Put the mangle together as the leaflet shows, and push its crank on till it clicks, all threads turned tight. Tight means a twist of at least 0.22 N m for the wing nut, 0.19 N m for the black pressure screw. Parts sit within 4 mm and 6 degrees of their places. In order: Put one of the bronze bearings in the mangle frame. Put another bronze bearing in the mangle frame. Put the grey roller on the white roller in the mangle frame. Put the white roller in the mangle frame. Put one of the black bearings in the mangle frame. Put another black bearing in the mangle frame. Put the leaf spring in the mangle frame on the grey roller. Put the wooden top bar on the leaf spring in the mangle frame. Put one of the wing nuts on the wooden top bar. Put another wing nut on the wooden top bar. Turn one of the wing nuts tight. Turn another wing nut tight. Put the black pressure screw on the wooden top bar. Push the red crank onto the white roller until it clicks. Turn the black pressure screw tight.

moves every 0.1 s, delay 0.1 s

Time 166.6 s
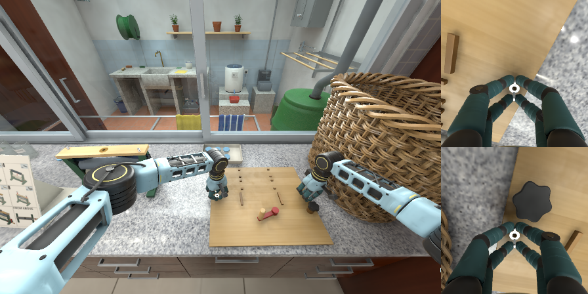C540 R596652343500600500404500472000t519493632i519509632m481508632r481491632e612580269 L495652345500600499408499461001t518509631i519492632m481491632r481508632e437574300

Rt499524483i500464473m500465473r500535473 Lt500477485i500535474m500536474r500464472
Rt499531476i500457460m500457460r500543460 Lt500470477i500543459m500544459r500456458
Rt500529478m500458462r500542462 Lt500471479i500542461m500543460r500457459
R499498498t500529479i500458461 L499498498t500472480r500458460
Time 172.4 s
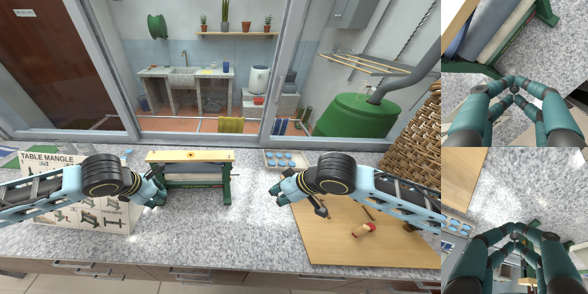C540 R548612321480591536418505443000t519495630i519507630m481506630r481494630e623568258 L447612321514591538566520428000t518507629i519494630m481493631r481505631e376560257

R498497498500497499500 L502495500499496499500 B500500500
R489494499500492496500 L499491503497492498500
R474489500499485493500t500527482i500458459r500541462 L495483508494485496500
R464484501498478489500 L494476513491478494500
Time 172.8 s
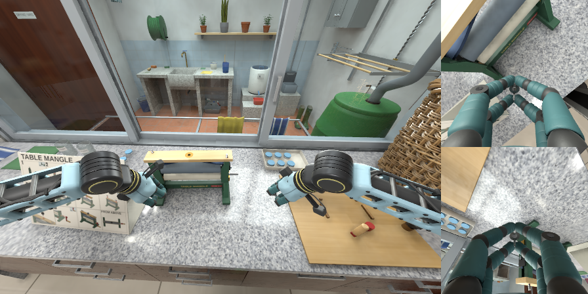C540 R543610321481592534425509435000t519495630i519507630m481506630r481494630e619570263 L446609323513593536574515434000t518507629i519494630m481493631r481505631e375559259

R454479504497470486500 L493467517488469493500
R447475509497463484500 L493460522486461492500
R442472517496457483500 L492459527485455492500
R441472525495454482500 L490462532484452492500
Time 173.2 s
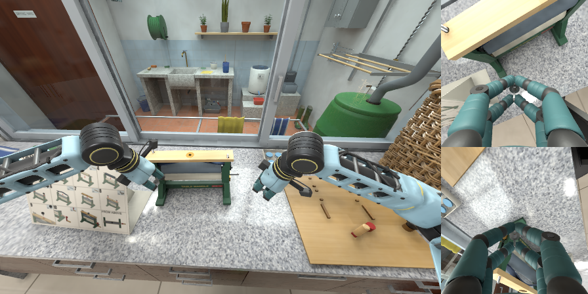C540 R528603324485596524454515413000t519495630i519507630m481506630r481494630e604573283 L444598329509596527593501464000t518507629i519494630m481493631r481505631e379556267

R442472535495452483500 L488470537485450493500e524487536
R445474542494451485500e427463545 L486478542485450495500e528487537
R450476547494453488500e429459534 L485486546486450497500e532488538
R456478548494456490500 L485492547487452499500e535491537
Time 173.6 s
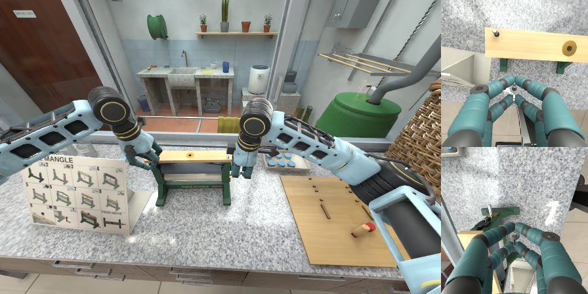C540 R509594338495600508515509402000t519495630i519507630m481506630r481494630e581563299 L439590343504599510596493527000t518507629i519494630m481493631r481505631e388552278

R464481543494462493500 L487496543489457501500e535493533
R472485535495469495500 L489499537492464502500e534494530
R481490524497478497500 L492499528494473502500
R488493515499486498500 L494499519497481502500
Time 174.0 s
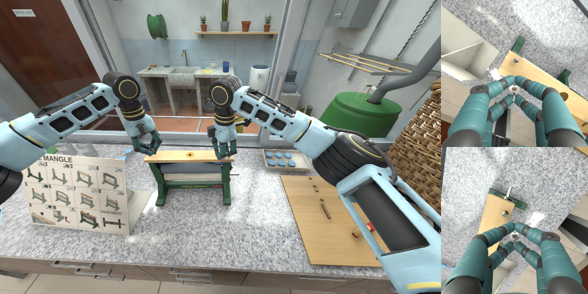C540 R500590349500600500548500412000t519495630i519507630m481506630r481494630e560554303 L435589355502600500578499563000t518507629i519494630m481493631r481505631e399550287

L497499510499489502500
hold
hold
hold
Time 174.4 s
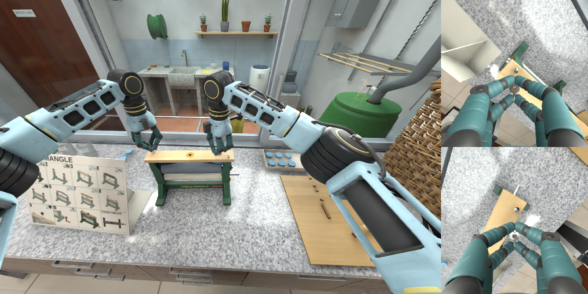C540 R498589350500600500551500414000t519495630i519507630m481506630r481494630e556553303 L434589357500600499573500568000t518507629i519494630m481493631r481505631e401549289

L501500499t501474484i500542459m500543459
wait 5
R502499499 L502499498
Rt500526483 L503499498
hold
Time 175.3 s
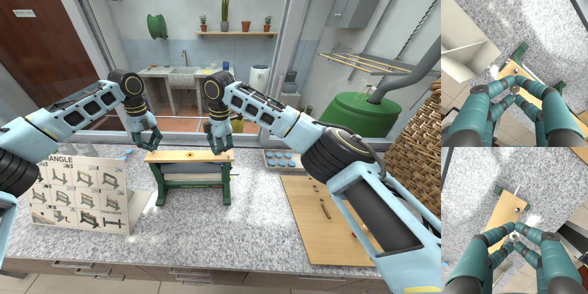C540 R499589351500600501551500414000t519495630i519507630m481506630r481494630e556553303 L434590357500600500574500568000t519507630i519494630m481493630r481505631e401550289

L502499498
hold
hold
R506501500 L498500502
R511502502 L496502506499499501500
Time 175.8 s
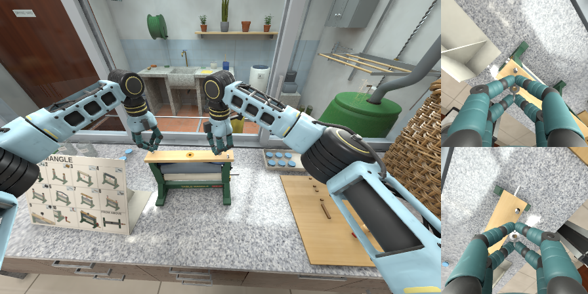C540 R499589351500600501551500414000t519494630i519507630m481506630r481494630e557553303 L434590357500600500574500568000t519507630i519494630m481493630r481505631e402550289

R518504505499500500500 L493505510
R523506508 L493507511498500502500
R522508508 L494508508
R517509505499500500500 L497508504
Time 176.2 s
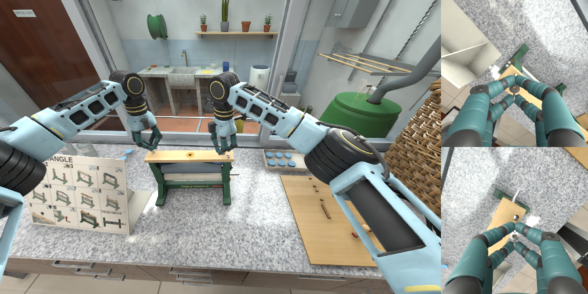C540 R505591353500600500551500414000t519494630i519507630m481506630r481494630e560554303 L432592361499600497573503568000t519507630i519494630m481493630r481505631e405550291

R510508502 L499506500
R504506499 L500504498
R501504498
R501503498 L501501498
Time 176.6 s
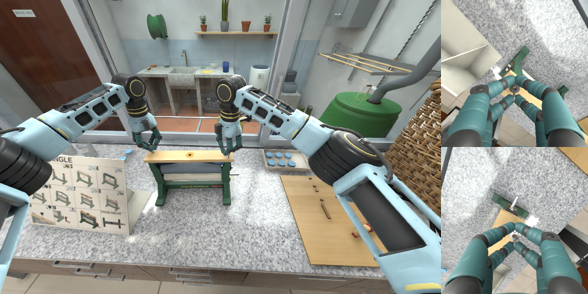C540 R507593354500600499551499414000t519494630i519507630m481506630r481494630e561556303 L431593361498600498573503568000t519507630i519494630m481493630r481505631e405551292

L502501499
R503501499
L502501499
R502501499
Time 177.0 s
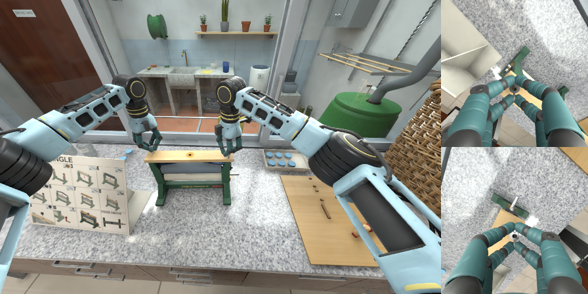C540 R507594354500600499551499414000t519494630i519507630m481506630r481494630e562556303 L431594361498600498573503568000t519507630i519494630m481493630r481505631e405551292

R501501499 L501500498
hold
R501500498
hold
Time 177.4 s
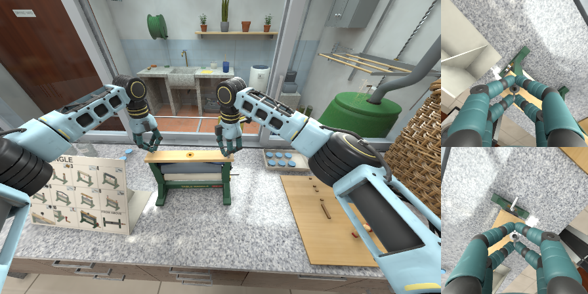C540 R507595354500600499551499414000t519494630i519507630m481506630r481494630e562556303 L431594361498600498573503568000t519507630i519494630m481493630r481505631e405551292

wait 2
R501502498 L501501498
R501503498500502500500 L501503498500502500500
R501505499500512500500 L501505498500512500500
R502505499500527500500 L501505498501526500500
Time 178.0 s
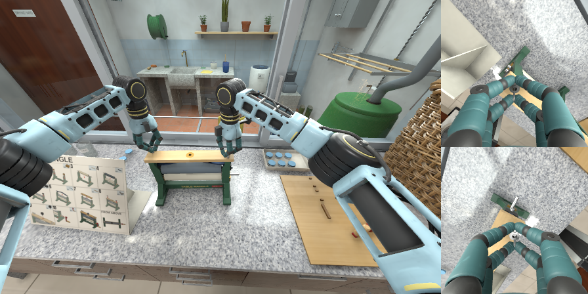C540 R507595354500600499548499412000t519494630i519507630m481506630r481494630e562557303 L431595361498600498576503565000t519507630i519494630m481493630r481505631e405552292

R502504499500546501500 L501503498501546500500
R502502499500562501500e501503500 L502501498501562500500e499499500
R502502499500572501500 L502501498500572500500
R502502499500576501500 L501500498500576500500
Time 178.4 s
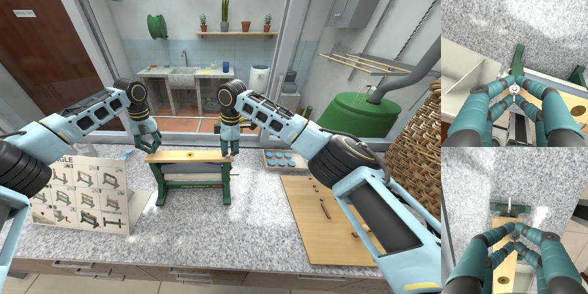C540 R507596354499600499491499400000t519494630i519507630m481506630r481494630e562558303 L431596362497600500599503512000t519507630i519494630m481493630r481506631e404552291

R502502499500578501500 L501500498501578500500
R502502500500578501500 L501500498501578500500e497500499
R502502500500579501500e501503500 L501500499501578500500t499474484m500543458
R502502500500579501500 L500500499500578500500
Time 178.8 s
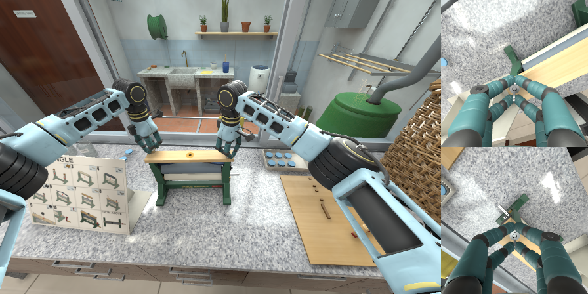C540 R507596354498600501418499442000t519494630i519507630m481506630r481494630e563560303 L431596362498600502573503432000t519507630i519494630m481493630r481506631e402552291

R502502500500579501500 L500500499500578499500
R502502500500578501500 L500500499500579499500
R502501500500578501500t500526484i500458459m500458460 L500500499501578499500e498501499
R503501500500579501500 L500500500501578500500
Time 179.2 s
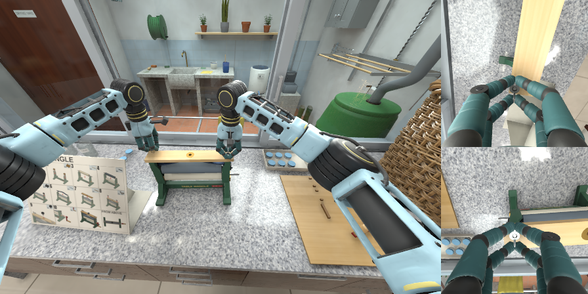C540 R507596354498600502403498526000t519494630i519507630m481506630r481494630e563561303 L431596362501600503495503400000t518507630i519494630m481493630r481506631e402553290

R503501500500579501500 L500500500501578500500
R503501500500579501500 L500500500500578500500
R503501500500579501500e498502500 L500499500500578500500e505499503
R503501500500579501500e500497500 L501499500500578500500
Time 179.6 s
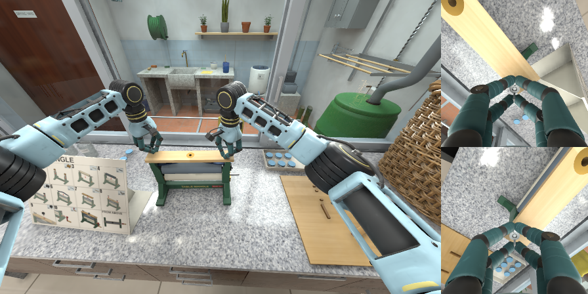C540 R507596354499600502458497591000t519494630i519507630m481506630r481494630e562563303 L432597362503600502420503440000t518507630i519494630m481493630r481506631e402553291

R503501500500579500500 L501499500500579499500
R503501500500578500500e497497500 L501499501500579499500
R504501500500578500500 L501499500500578500500
R504501499500578501500e500496500 L502499500501578500500
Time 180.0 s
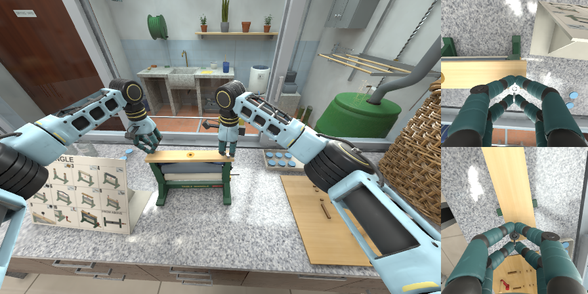C540 R507596355501600502552498585000t519494630i519506630m481506630r481494630e561561304 L432596362504600498406504533000t518507630i519494630m481493630r481506631e404552291

R504501499500579501500e498496501 L502499500501578500500
R503501499500579501500e498498500 L502499500501578500500
R503500499500579500500 L503499500500578500500
R503500499500576500500t500521488i500465471m500465472r500534473 L503499500500577500500t500480489i500535472m500536472r500465473e507498503
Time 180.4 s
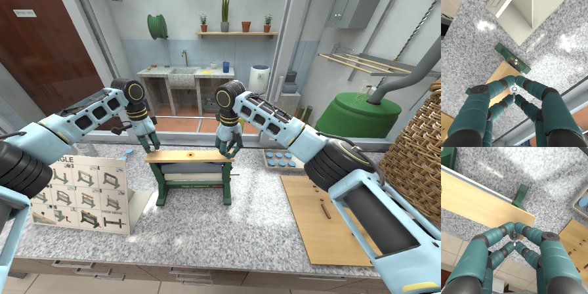C540 R507596354501600501597498525000t519494630i519506630m481506630r481494630e561561303 L432596362502600497455504589000t518507630i519494630m481493630r481506631e405553292

R503500498500566500500t500507497i500486493m500486493r500513493 L503499499500567500500t500493497i500514493m500514493r500486493
R503500498500552500500t500499500i500501500m500501500r500499500 L503499499501553500500t500501500i500499500m500499500r500501500
R503500498500533500500t500497500i500503500m500503500r500497500 L503499499501533500500t500503500i500497500m500497500r500503500
Rt500496500i500505500m500505500r500496500 Lt500505500i500496500m500495500r500505500
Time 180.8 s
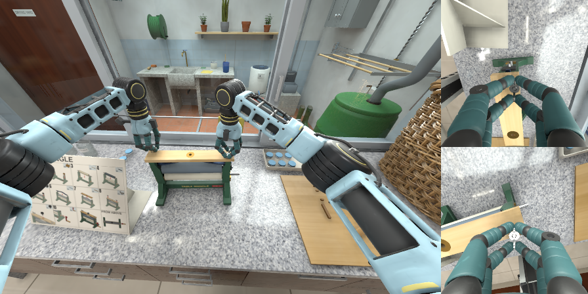C540 R507596354501600500593498463001t519491631i519508630m481508631r481491631e560562303 L432596362500600497517503598001t518509630i519491631m481491631r481508631e405552292

R502501498t500483500i500518500m500517500r500484500 L502499498500507500500t500517500i500483499m500484499r500518499
Rt500482499i500515500m500517500r500483500 Lt500514501i500481499m500485500r500519499
Ri500512500m500512500r500487500 Li500485500r500513500
Rt500496500i500505500m500505500r500495500 Li500494500m500495500r500505500
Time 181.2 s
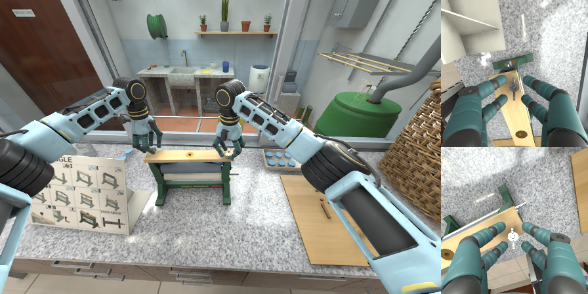C540 R507596354502600499590498457033t519474630i519523630m481523631r481477631e559562303 L431596361500600496523504597032t518523631i519475630m481477631r481524631e405552292

Rt500501501 Li500500501
Ri500501501 Lt500501500
hold
R501499499500499501500 L501499499501499500500i500501500
R501499499501491501500 L500499499502493500500
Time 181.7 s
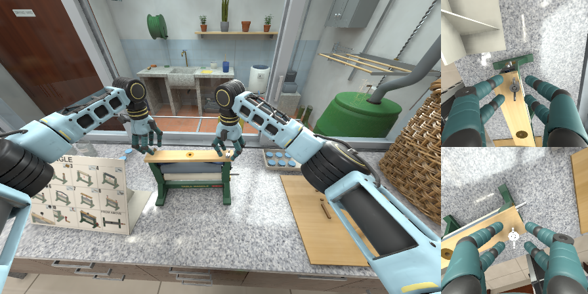C540 R507596354502600499591498458034t519475631i519525631m481524631r481476631e560562303 L431596361500600497523503597034t518524631i519475631m481476631r481525631e405552292

R500498499501480502500 L499498498503483500500
R500498499501461501500e503496499 L499498498502464500500
R500498499501444501500 L499498498502446500500
R501499499501431500500 L500499498501433500500
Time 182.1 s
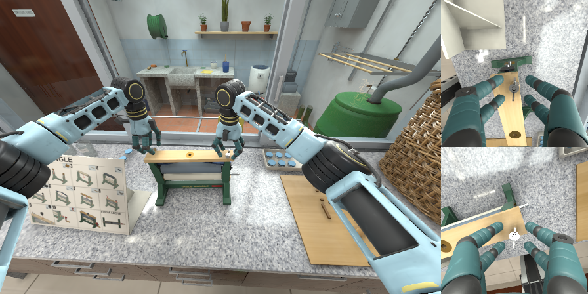C540 R507596354500600500599500483034t519475631i519525631m481524631r481476631e561561303 L431595361500600499499501600033t518525631i519475631m481476631r481525631e403552291

R502499498500426500500 L500499499500426500500e501498500
R502500498500424500500 L501499499499424500500
R501499499500423500500 L501499499499423500500
R501499499500423500500e500494500 L501499498499423500500
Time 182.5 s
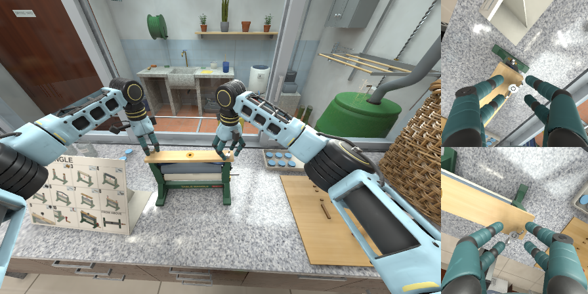C540 R507596354500600501572500569034t519475631i519525631m481524631r481476631e561561303 L431596362501600500420501560033t518525631i519475631m481475631r481525631e403552291

R501499498500423499500 L501499498500423501500
R501500498501423499500 L501499498500422501500e503499502
R501499498500422500500 L501499498500422500500
R501500499500422500500 L501499498500423500500
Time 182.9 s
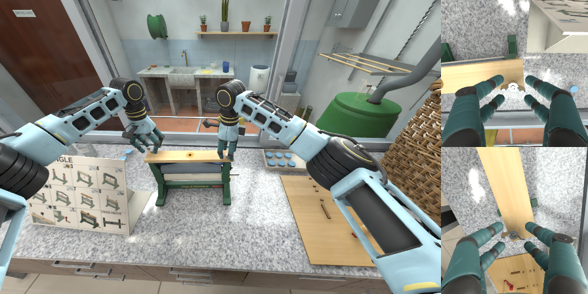C540 R507596354500600501505499600034t519475631i519525631m481524631r481476631e562559303 L431596361500600500401500488033t518525631i519475631m481475631r481525631e403552290

R502499499500423499500t500505500i500494500m500496501r500504501e500494500 L501499499500423500500t500496500i500505500m500504500r500496500
R501499499500423499500 L501500499499423500500
R501499498500426499500t500505500m500496500r500505500 L501500499499425500500t500496500i500505500m500504500r500496500e504498502
R501500498500438500500t500505500i500494500m500494500r500506500 L501500498500437500500t500496500i500505500m500504500r500496500
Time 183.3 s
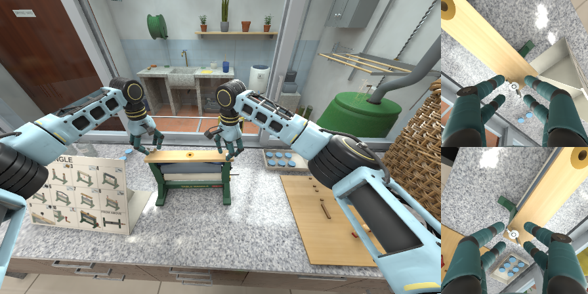C540 R507596354500600501427499568025t519479631i519520631m481521631r481479632e562557303 L431596362500600500445500416026t518521631i519479631m481478631r481522631e403552291

R501500498500453500500t499505500i500494500m500494500r500506500 L501499498500452500500t500496500i500505500m500504500r500496500
R501499498500472500500t499505500i500494500r500506500 L501498498500470500500t500496500i500505500m500504500r500496500
Rt500505500i500494500m500495500r500506500 Lt500496500i500505500m500504500r500496500
Rt500505500i500494500m500494500r500506500 Lt500496500i500505500m500504500r500496500
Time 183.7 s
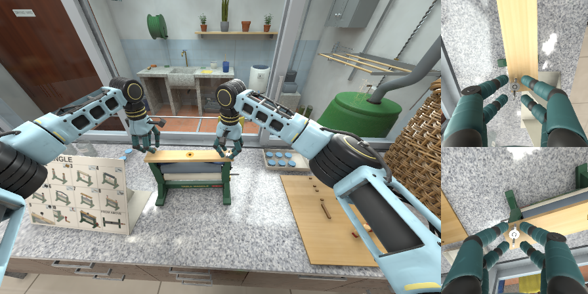C540 R507595354500600501403500524014t518485631i519514631m481516631r481485631e562557303 L431595362501600500494500400017t518517631i519484631m481482631r481518631e403552291

R501500499500500500500t500505500i500494500m500494500r500506500 L501499498500500500500t500496500i500505500m500504500r500496500
R501500499500509500500t500505500i500494500m500494500r500503500 L501500498500508500500t500496500i500505500m500504500r500496500
R502500499500521500500t500505500i500499500m500494500r500500499 L501500498501519500500t500496500i500505500m500504500r500496500
R502500499500540500500t500505500i500501499m500494500e499500500 L501500499501538500500t500496500i500505500m500504500r500496500
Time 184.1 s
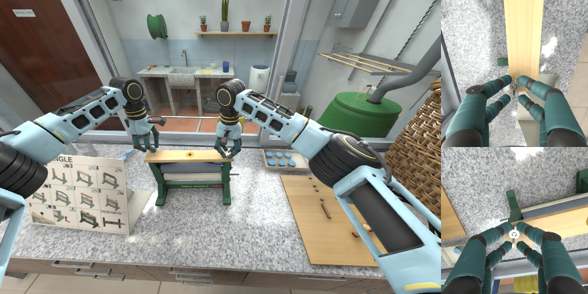C540 R506595354500600501404500527003t518490631i519509632m481509631r481489632e562557303 L431595361501600499493499400007t518512631i519489631m481487631r481513631e403552291

R501500498500557501500t500506497i500489495m500491496r500511496 L501499499501556500500t500496500i500505500m500499500r500501500
R501500498500569501500t500518490i500471483m500474483r500529484 L501499499500568500500t500496500i500501499
R501500498500574501500t500527480i500458467m500462467r500542468 L501499498500574500500t500496500i500501499
R501499498500576501500t500530477i500457462m500459461r500543463e497501500 L501500498500576500500t501500500i500504498m500501500r500499500e504499502
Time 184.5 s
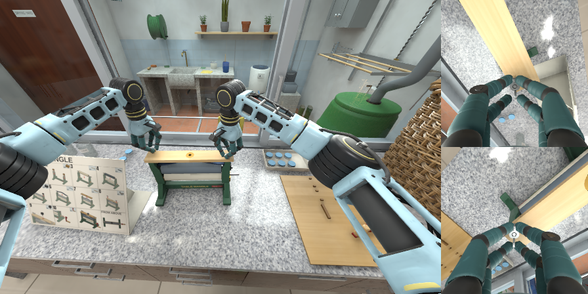C540 R507596354500600501437499578000t519493631i519507630m481506631r481492630e562558303 L431596362501600500437500422002t518508631i519490632m481487631r481513631e403552291

R500499499500577501500r500542463 L500500497501577500500t500489494i500524488m500520491r500479491
R500499499500577501500 L500500497501577500500t500478485i500540472m500536476r500463476
R500498499500577501500i500459463 L500499498501578500500t500471477i500546458m500542464r500458464
R500498499500578501500m500460462 L500499498500578500500t500472478i500545459m500538467r500462467e503499501
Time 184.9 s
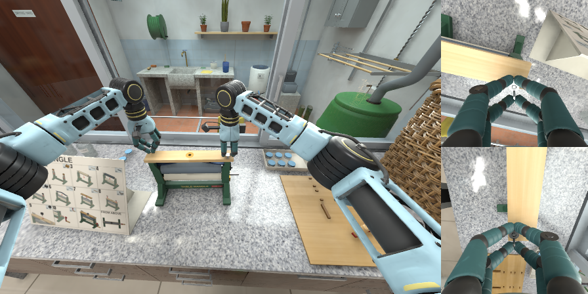C540 R507596354500600500518500598000t518493630i519506630m481505630r481493630e561559303 L431596362501600500400501497000t518505630i519492631m481493629r481507629e402552290

R500498499501578501500 L500498498500578500500t500473480r500463468
R500498500501578501500e496501501 L499498498500577500500
R500499500501577501500 L499498498501577500500
R500499500500577501500 L499498498501577500500
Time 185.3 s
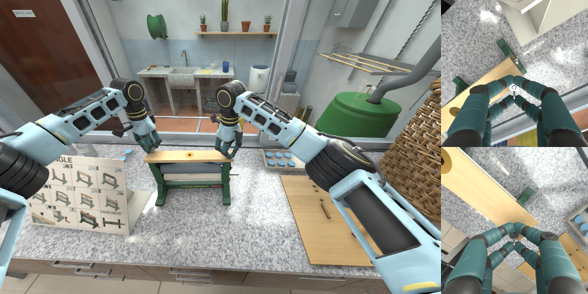C540 R506596354500600501587500550000t518493630i519506630m481505630r481493630e561561303 L431596362501600499433501575000t518505629i519493631m481493629r481506629e403552291

R500499501500575501500t500524485i500466475m500467474r500534475 L498498498501575500500t500479486i500537472m500531478r500470478
R500498501500565500500t500509496i500487493m500487493r500513493 L498498498501565500500t500492496i500514493m500512494r500489494e502498502
R501498501501551500500t500499500i500501500m500501500r500499500e498500500 L498498498501552500500t500501500i500499500m500499500r500501500
R501499501501532500500t500497500i500503500m500503500r500497500 L497498499501533500500t500503500i500496500m500497500r500503500
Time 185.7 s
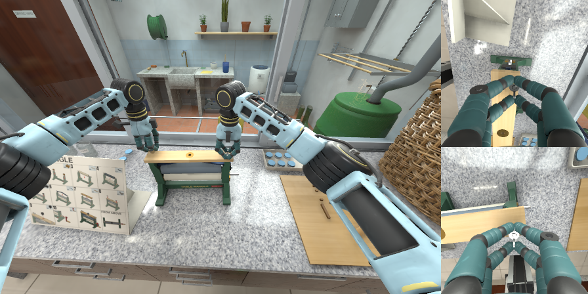C540 R506596354500600500594500467000t518492630i519507631m481507631r481492630e560562303 L431596362501600499514500599000t518507629i519492631m481493629r481508629e403552291

R501499501501517500500t500495500i500505500m500504500r500495500 L498499499t500504500i500495500m500495500r500504500
Rt500484500i500518500m500517500r500483500 Lt500516500i500483499m500482501r500515500
Rt500483500m500519499r500485501 Lt500516502i500482499m500486502r500518501
Rt500489500i500513500 L501499498i500488499m500488501r500513501
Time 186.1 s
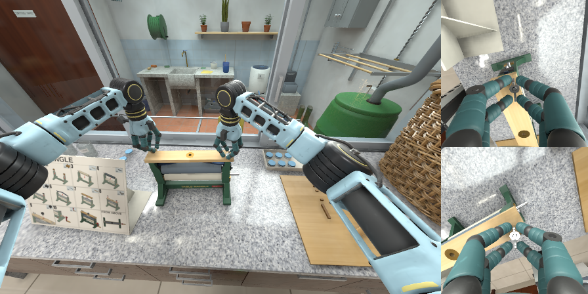C540 R507596354500600501588501453025t518479631i519519631m481520631r481480631e561562303 L431596361501600500528500596024t518519630i519479631m481481630r481520630e403552290

Ri500505500m500506500r500496500 Li500496500m500495501r500505501
Rm500500501 Li500501500
hold
R501499498500494500500m500498500 L501499499500494500500
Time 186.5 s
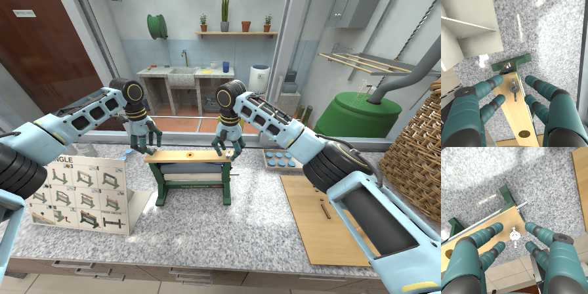C540 R507596354500600501588501453033t518475631i519524631m481526631r481476631e561562303 L431596361501600500528500596033t518524631i519475631m481476631r481525631e402552290

R502499498500483500500r500499500 L501499499500484500500
R502499498500466500500 L501499498500467500500
R502500498500448500500 L501499498500448500500
R502500498500435499500 L501499498499434500500
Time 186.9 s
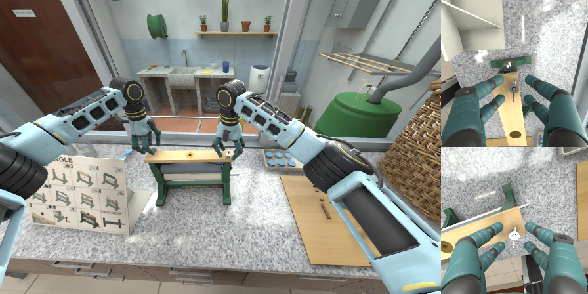C540 R507596354500600501598500482033t518475631i519524631m481524631r481475631e561562303 L431596361501600500498500600033t518524631i519475631m481476631r481525631e402552290

R501499498501427499500e501493500 L501499498499427500500e504499503
R501499498501424500500 L501500498499424501500
R501499499500423500500 L501499499499423501500
R501500498500423500500 L501499499500423501500
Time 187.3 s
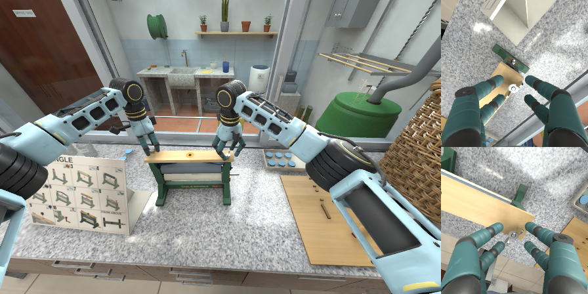C540 R507596354500600501579500561033t518475631i519524631m481524631r481475631e562560303 L431596361501600500425501566033t518524631i519475631m481476631r481525631e403552291

R502499499500423499500 L501499499500423500500e502499501
R501499499500422499500 L501500498500422500500
R501499499500422499500 L501499498499422500500
R501500498500422500500 L501499498499422500500
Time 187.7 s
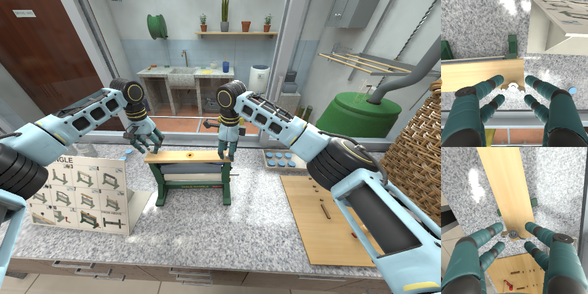C540 R507596354500600501504499600033t518475631i519524631m481524631r481475631e562559303 L431596361500600500401500485033t518524631i519475631m481476631r481525631e403553290

R501500498500423500500e501495500 L501499498499423500500e504499503
R502500498500423500500t500504500i500495500m500495500r500505500 L501499498500423500500t500495500i500505500m500505500r500495500
R501499499500424499500 L501499498500423500500
R501499498501433499500 L501499498500431500500t500495500
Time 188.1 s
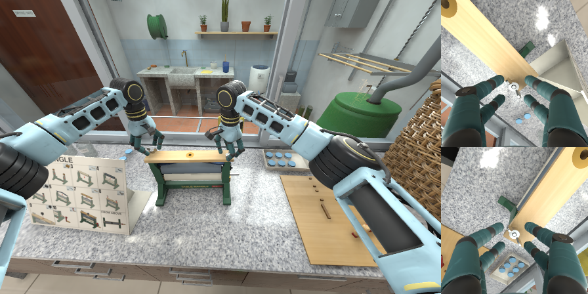C540 R507596354500600501427499568028t518478631i519522631m481522631r481478631e563558303 L431596361501600500448500415027t518521631i519478631m481478631r481522631e402552290

R500499498500448499500t500504500i500495500m500495500r500505500 L501499499500445500500t500495500i500505500m500505500r500495500
R501499498500466500500i500495500m500495500r500504500 L501499499500462500500t500495500i500504500m500505500r500495500e503498502
Rt500504500r500504500 Lt500495500i500504500
Rt500504500i500495500m500495500r500504500 Lt500495500i500504500m500505500r500495500
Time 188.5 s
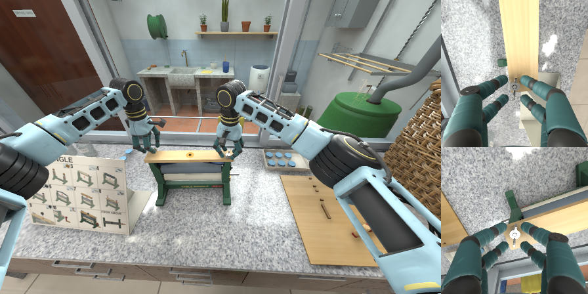C540 R507596354500600501404500527019t518481631i519516631m481516631r481483631e563558303 L431596362501600500496500400017t518515631i519483631m481484631r481517631e403552291

Ri500495500m500495500r500504500 Lt500495500i500504500m500504500r500495500
R501500499500506500500t500504500r500504500 L501499498500504500500t500495500i500504500m500504500r500495500
R501500499500517500500t500504500i500495500m500495500r500504500 L501500498500514500500t500499500i500504500m500505500r500495500
R501500499500534500500i500501500m500495500r500504500 L501500498500530500500i500504500r500495500
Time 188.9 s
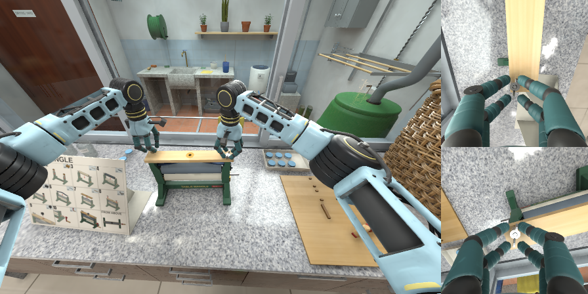C540 R507596354500600501405500531010t518486631i519512631m481512631r481487631e563558303 L431596361501600500494500400008t518511632i519487631m481488631r481512631e403552291

R501500499500552500500t500504500i500501500m500495500r500504500e499500500 L501500499500549500500i500504500m500505500r500495500
R501499498500566501500t500504500m500495500r500504500 L501499499501564500500i500504500m500505500r500495500
R502499498500574501500m500500499r500504500 L501499499501572500500i500499500m500505500r500499500e503499502
R502499498500576501500t500499500r500504500 L501499498501576500500t500496498i500505498m500504498r500494497
